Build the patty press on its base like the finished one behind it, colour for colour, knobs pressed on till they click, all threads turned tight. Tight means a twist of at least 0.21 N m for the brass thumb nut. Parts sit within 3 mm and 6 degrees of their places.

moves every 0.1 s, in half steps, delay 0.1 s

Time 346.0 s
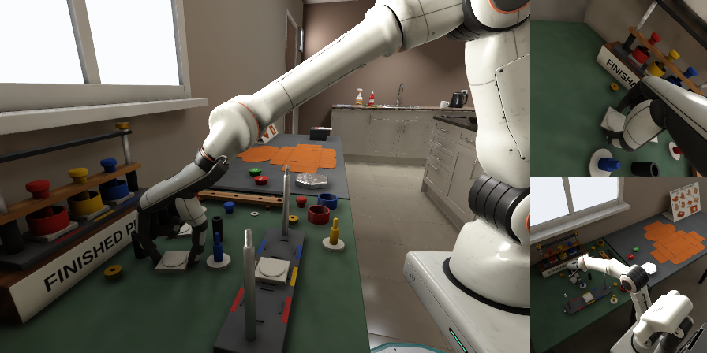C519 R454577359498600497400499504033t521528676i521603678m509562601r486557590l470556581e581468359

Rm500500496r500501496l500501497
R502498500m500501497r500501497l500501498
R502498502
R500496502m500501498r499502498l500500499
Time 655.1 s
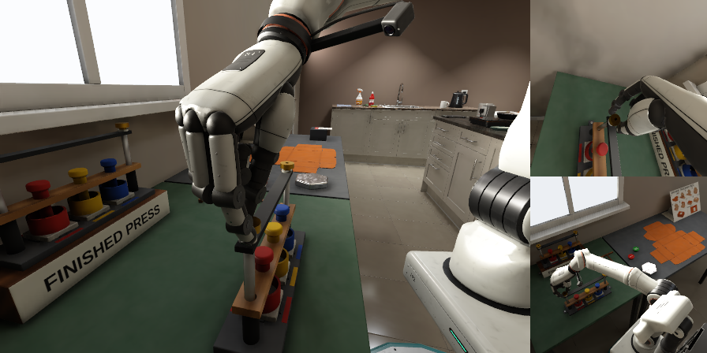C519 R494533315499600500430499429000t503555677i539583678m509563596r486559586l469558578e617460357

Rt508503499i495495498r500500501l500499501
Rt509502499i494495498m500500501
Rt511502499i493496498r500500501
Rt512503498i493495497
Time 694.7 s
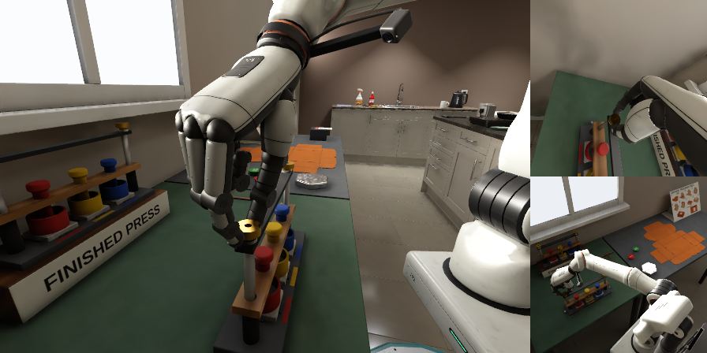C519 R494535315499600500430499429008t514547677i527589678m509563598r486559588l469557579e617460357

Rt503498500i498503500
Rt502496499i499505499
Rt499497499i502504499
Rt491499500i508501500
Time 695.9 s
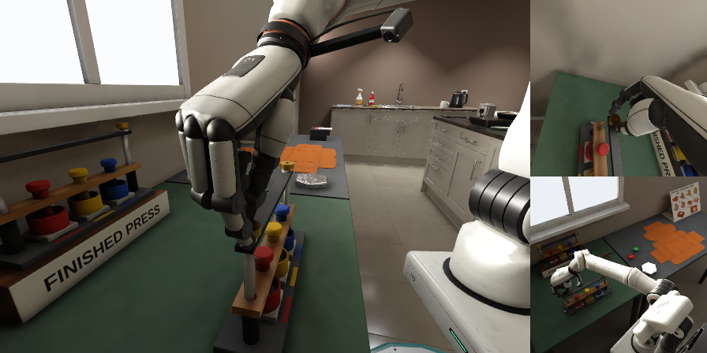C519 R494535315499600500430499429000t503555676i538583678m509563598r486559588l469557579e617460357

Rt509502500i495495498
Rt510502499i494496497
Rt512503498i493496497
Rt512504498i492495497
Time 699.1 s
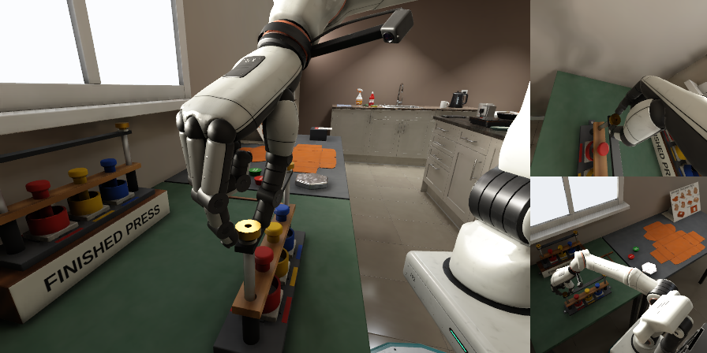C519 R494535315499600500430499429016t520541677i523594678m509563598r486559588l469557579e617460357

Rt483510500i515491500
Rt491510499i509491499
Rt500510500i501491499
Rt507509499i496491498
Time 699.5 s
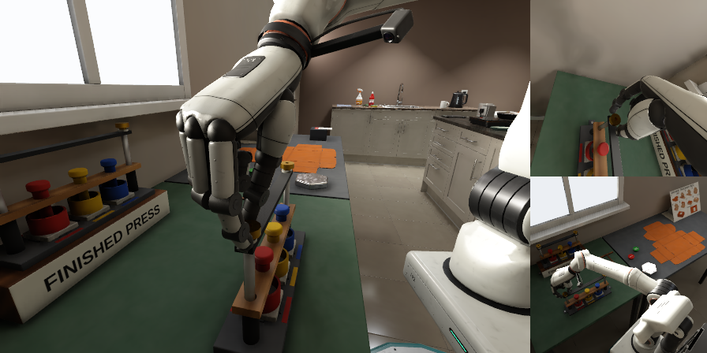C519 R494535315499600500430499429004t501549677i540586678m509563598r486559588l469557579e617460357

Rt508509499i495491498
Rt507504499i495494498
Rt508503500
Rt509502500i494495498
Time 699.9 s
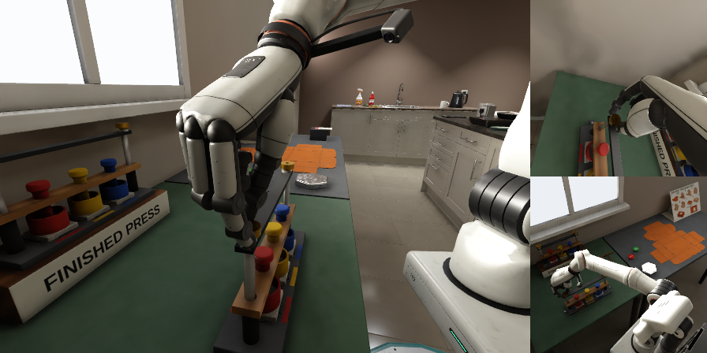C519 R494535315499600500430499429000t504554676i538583678m509563598r486559588l469557579e617460357

Rt511502499i494496497
Rt512502499i492496498
Rt513503498i492495497
Rt514504499i492494498
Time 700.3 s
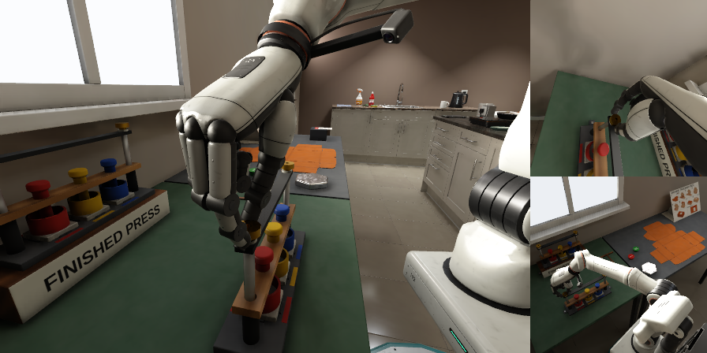C519 R494535315499600500430499429003t507550676i532587678m509563598r486559588l469557579e617460357

Rt514506499i493494498
Rt513507499
R504498500500500500500t508504499i499495499
Rt506497500i500502500
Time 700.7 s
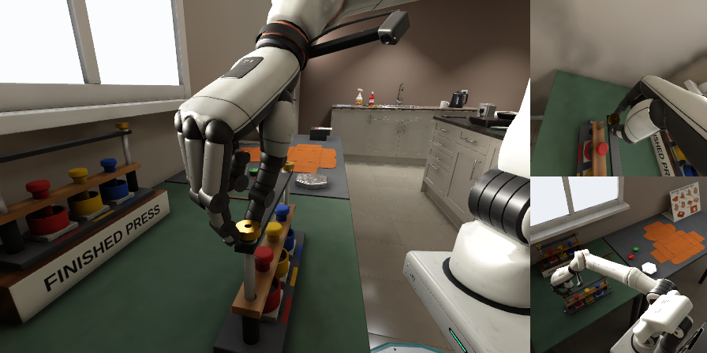C519 R494535316498600500430499429006t515548676i522589678m509563598r486559588l469557579e616460357

Rt506493500i500506500
hold
hold
Rt500499500
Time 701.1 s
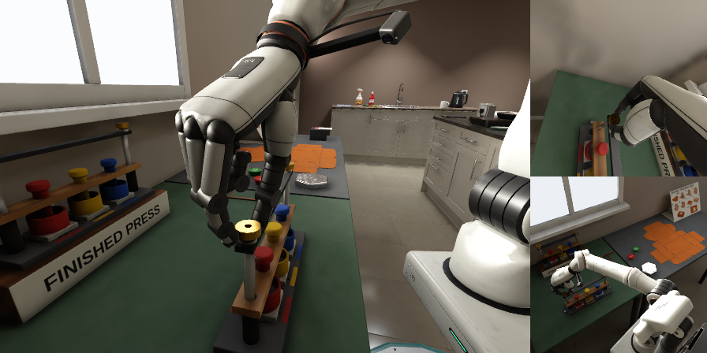C519 R494535316498600501430499429013t519543676i522592678m509563598r486559588l469557579e617460357

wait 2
Rt500499500i499499500m500500503r500499502l500500501
Rt501499500m499498506r500500503l501498504
Rl501498504
Rt501504500i500497500m499500505r500499505l501499504
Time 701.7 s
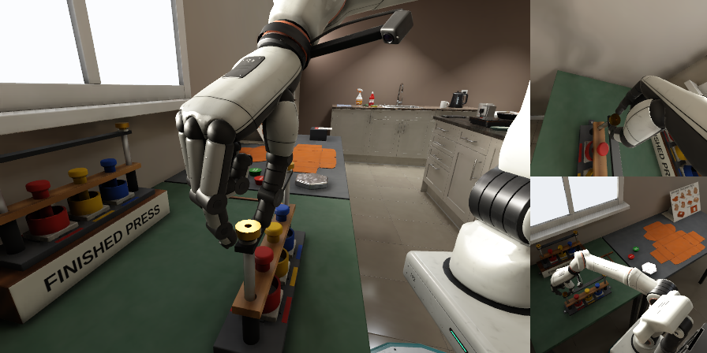C519 R494535315498600501430499429017t521540676i522594678m509562601r486558589l469557580e617460357

Ri500496500
Ri500496500
Rt500498500i500496500
Ri500496500
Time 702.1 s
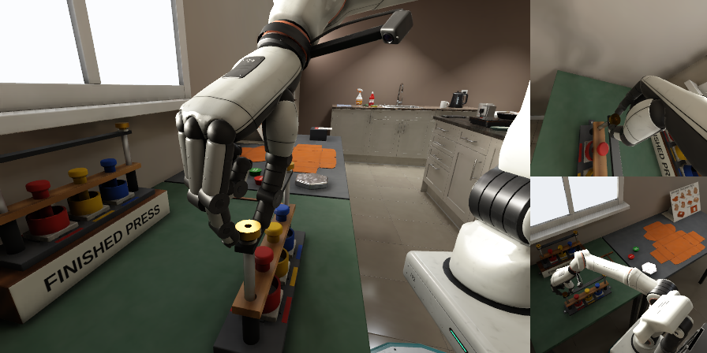C519 R494535315498600501430499429013t522542677i522591678m509562606r486557594l470556584e617460357

Ri500495500
Rt501510498i501491497m500500498r500500498l500500499
Rt502522494i503481493m500499495r500500496l500500496
Rt503531490i505471489l501501496
Ri505472489m500500495r500500496l501501496
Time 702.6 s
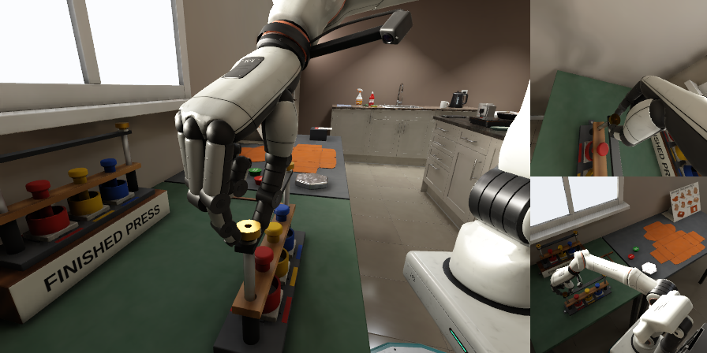C519 R494535315498600501430499429009t522544676i522588677m509562603r486557591l470556582e617460357

Rm500500495r499500496l501501497
Ri504472489r499500496l501501497
Rm500500496r500501496l500501497
Rm500500496r500501496l500501497
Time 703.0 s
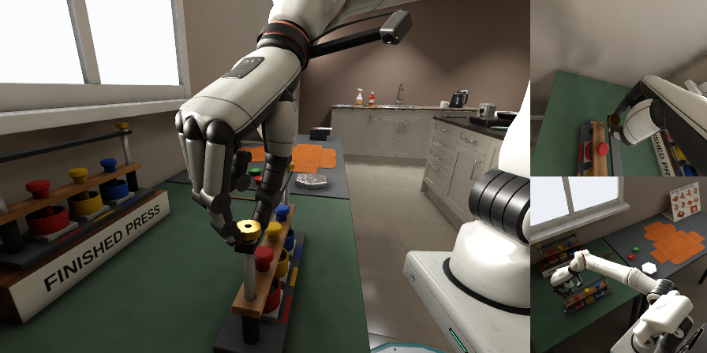C519 R494535315498600501430499429009t522545676i522588677m509562597r486557587l470557578e617460357

hold
R502498502500504500500m500500496r500501496l500501497
R502498502500512498500m500501496l500501497
R502498502500518498500
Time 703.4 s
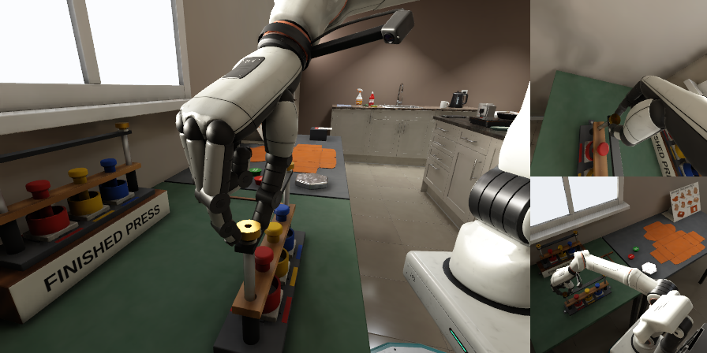C519 R494535315499600501428499431009t521545676i522588677m509562592r486558582l469559574e617460357

R502498502500520500500m500501497r499502498
R502498502500520502500t504526491i505474490m500501498
R502498504500520502500t504521494i503479493
R502498504500520500500t505515496i502485495m500501499r500502498l500501499
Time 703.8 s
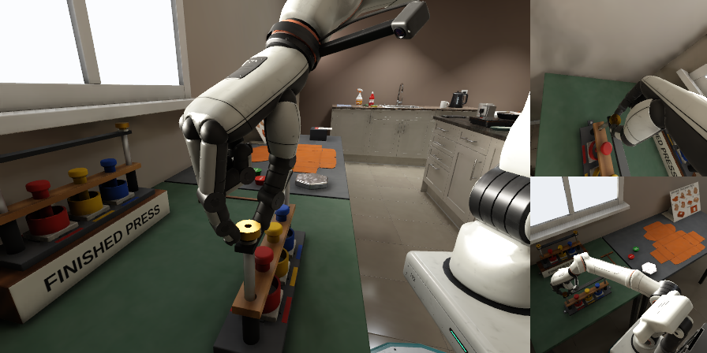C519 R494535315499600500418499442009t519545676i523587677m509564589r486560580l469559572e620460357

R502498504502520500500t505513497i501487496
R500498504502520500500t506516496i502484495r500501499
R500500506502522500500t507519495i503480494l501499500
R502500506500522500500t508523493i503478492m500500501
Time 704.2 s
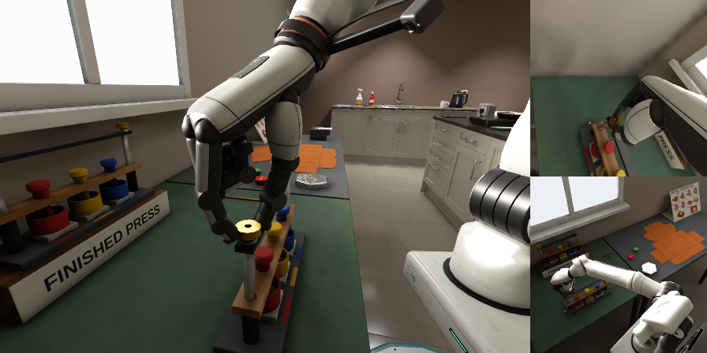C519 R494535315500600500410500455010t518545676i523588677m509564588r486561579l469560572e622460358

R502500504500522500500t508525492i503475491
R502500506502522500500t510528490i504472489
R502500506502520500500
R502500506502520500500
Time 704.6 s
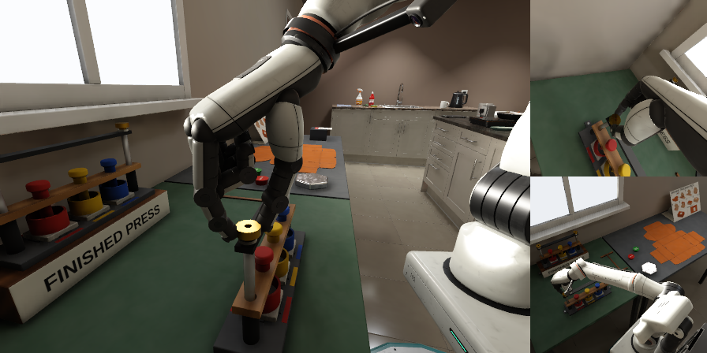C519 R494535315500600500405500470009t518546676i523588677m509564589r486561579l469559572e623460359

R502498506502522500500i503473490
R502500506502520500500
R502500506502514500500
R502498506502510500500t511528490
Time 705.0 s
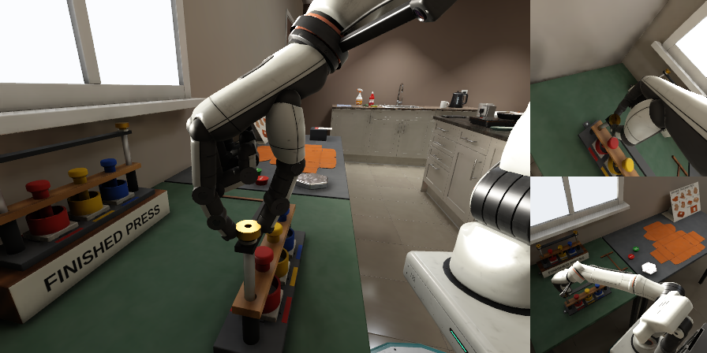C519 R494535315500600501401500483009t518546676i523588677m509564589r486561579l469559572e624461359

R502498506500508500500
R502500506500508500500
R502500506502508500500
R502498506502510500500t513528490i504474490
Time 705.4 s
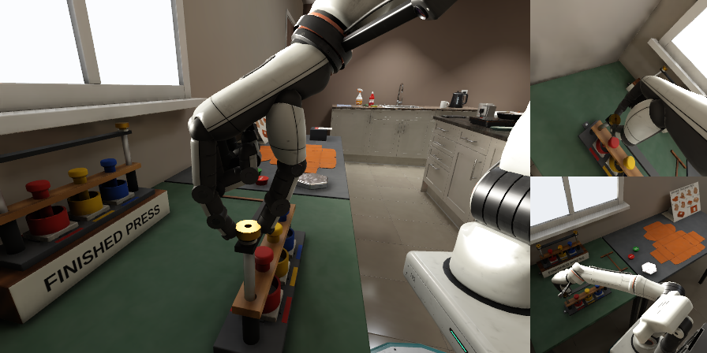C519 R494535315499600500401499488009t518546676i523588677m509564589r486561579l469559572e624461359

R502500508500510498500
R502500508500508498500
R502498502500498500500
hold
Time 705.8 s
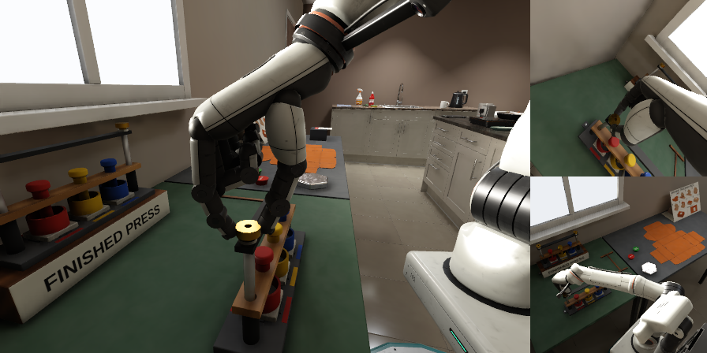C519 R494535315499600500400500492009t518546676i524588677m509564589r486561579l469559572e624460359

hold
Rt513529490
hold
Rt508516495i501485495
Rt501501500i500499500
Rt500499500i500501500
Rt500498500i500501500
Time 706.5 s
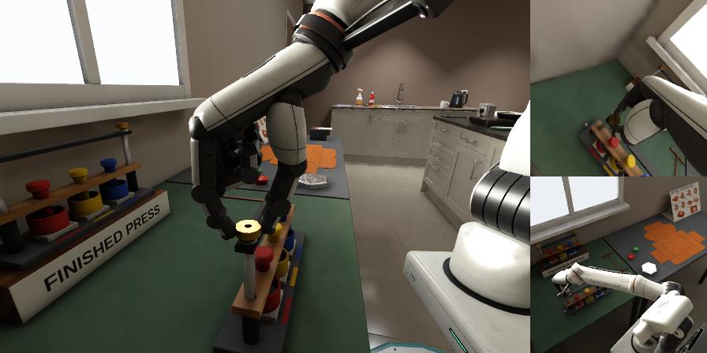C519 R494535315499600500400499490011t518544676i524589678m509564589r486561579l469559572e624461359

Rt501498500i500501500
Rt501498500i500502500
Rt501493500i499507500m500498505r500499502l500499502
Rt502493501i498509500m500499508r500497508l501497507
Ri498505500m500499508r500498506l500498506
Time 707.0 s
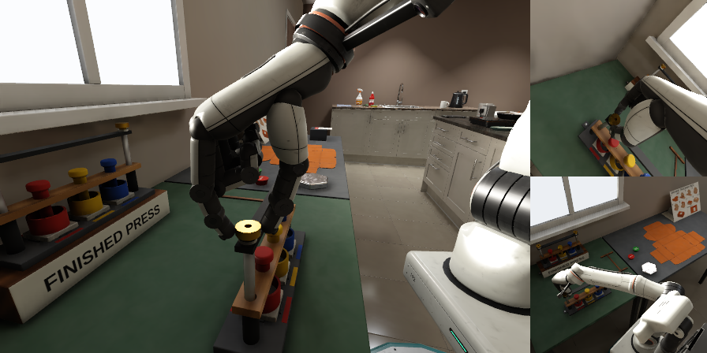C519 R495535316499600501400499491016t518541676i523593678m509564590r486561579l469559572e624461359

Rt502498500m500500509r499500507l501498508
Rm500499507r500499506
Rt501500500m500498505r500499507l501499506
Rm500500503r500498505l501500503
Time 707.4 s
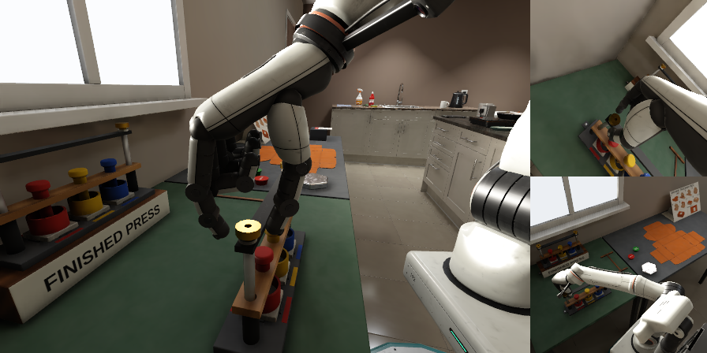C519 R495535316499600501400499491023t521536676i522598678m509562601r486559589l469556581e624461359

Rm500500503r500500503l501500502
Rr500500501
hold
hold
R500500502
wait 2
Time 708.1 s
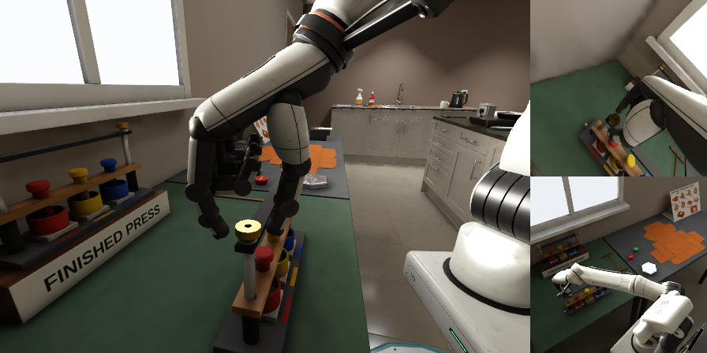C519 R494535316499600501400499491023t521536677i522598678m509561605r486557594l470556584e624460359

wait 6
Rt501504500i500496500
hold
Rt500505500i499495500
Rt500504500i500495500
Rt500504500i500495500
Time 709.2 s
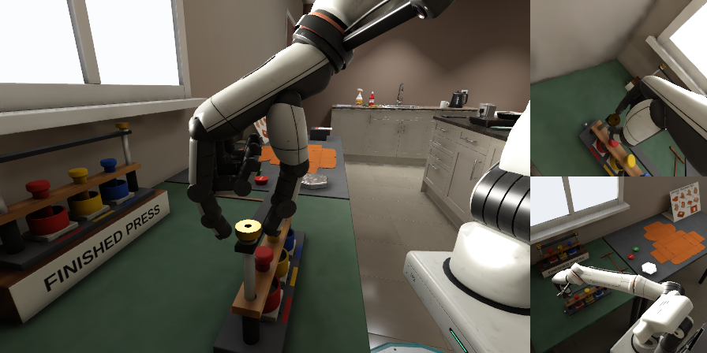C519 R494535316499600501400499491018t522539677i522595678m509561605r486557594l470556584e624460359

Rt500504500i500495500
Rt500504500i500495500
Rt500502499i500497499
Rt501512496i502487496m500500497r500500497l500500498
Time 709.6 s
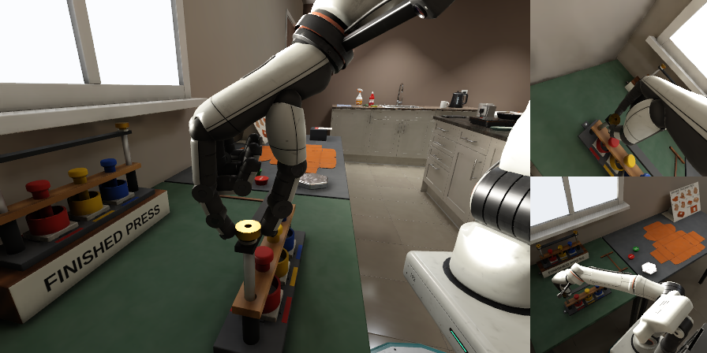C519 R494535316499600501400499491011t521543677i522590679m509561605r486557594l470556584e624460359

Rt502521493i504478492m500499495r500500496l501500496
Rt502527491i504473490r500500496
Rm500500495r500500496l501501496
Rt503527491m500500495r500500496l501501496
Ri505473490r500501496
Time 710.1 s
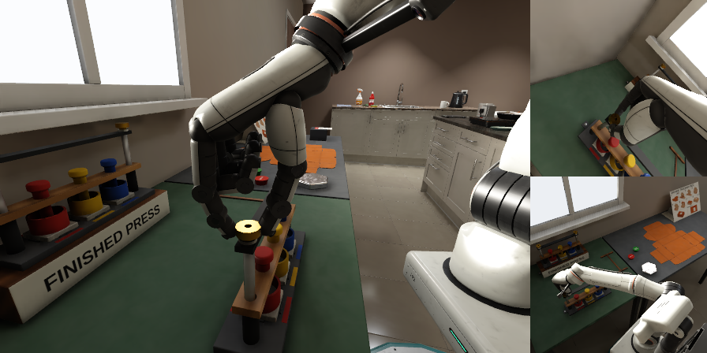C519 R494535316499600501400499491008t521545676i522588677m509561600r486557589l470556580e624461359

Rt503528491m500500496r500501496l500501497
R500498500500502502500t503528490i505472489m500500496r500501496l500501497
R500496498500510502500m500500496r499501496l500501497
R500496498500518500500t503529490m500500496r499501497l500501497
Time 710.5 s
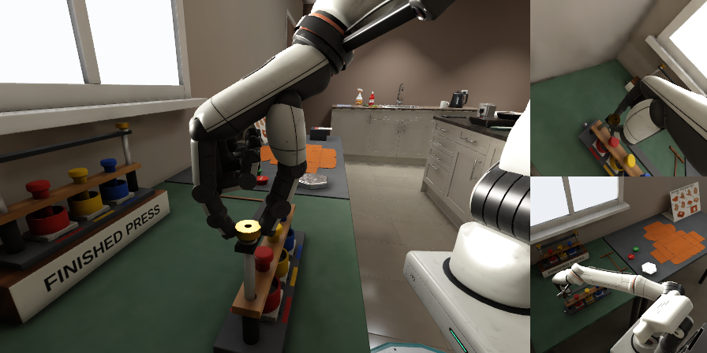C519 R494535316499600501400499492008t521545676i522588678m510561595r486558584l470558576e624461359

R500496498500520500500
R500496500500520502500t505529490m500502498r500502498l500501498
R500496500500520502500
R500496500500522500500t507529490i505473490m499502498
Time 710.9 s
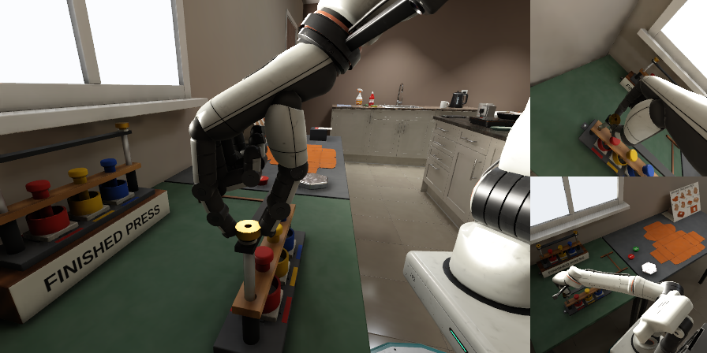C519 R494535315499600501400499504008t519545676i522588677m510561591r486559581l469559573e623460359

R498496500502522500500r499502499
R498496500502520500500
R498496500500520500500
R498496500500520500500t510529490
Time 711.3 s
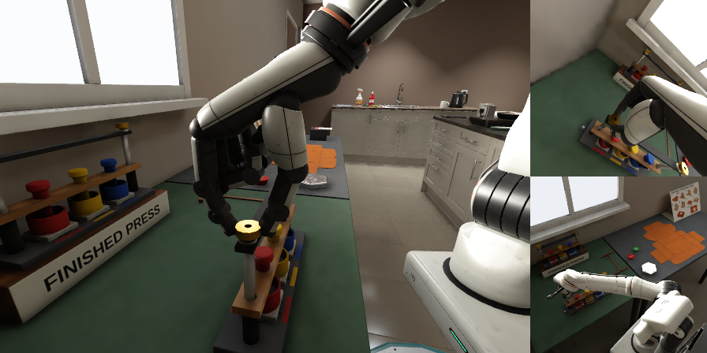C519 R494535316499600501402499522008t517545676i523586677m509564589r485561579l469559572e621460359

R498496500500522500500
R498496500500522500500t512529490
R498496500500522500500
R498496500502522500500t514530490i503476491
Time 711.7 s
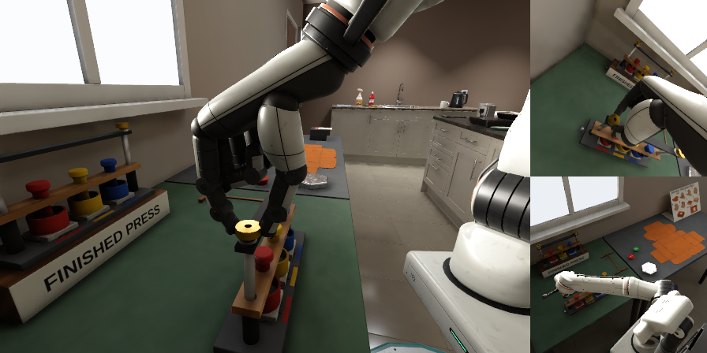C519 R495535316499600501407499537008t515545676i524585677m509564589r485561579l469559572e618460357

R498496498502522500500
R498496498500518500500t515529490
R498498498500514500500
R498498498500510500500t518530490i502477491
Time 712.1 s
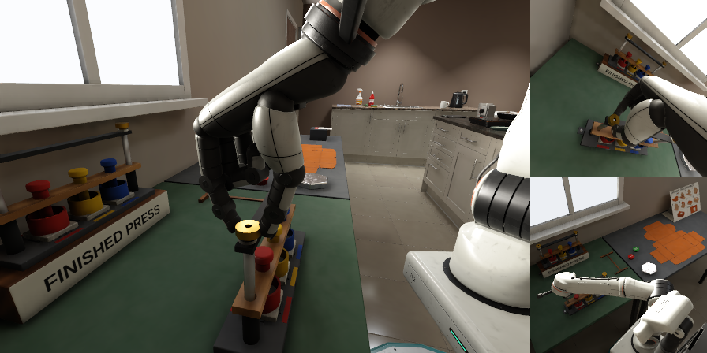C519 R495535316499600501413499550007t514545675i524585677m509564589r485561579l469559572e615460356

R498496498500508500500
R496496498500510500500
R500500500500500500500t519530490i503478492
Rt520530489
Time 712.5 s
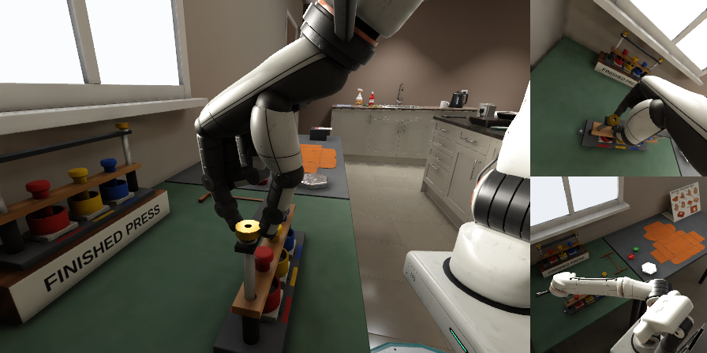C519 R495535316499600501416499554007t514545676i523585677m509564589r485561579l469559572e614460355

hold
hold
Rt519530489
R500500500500500500500
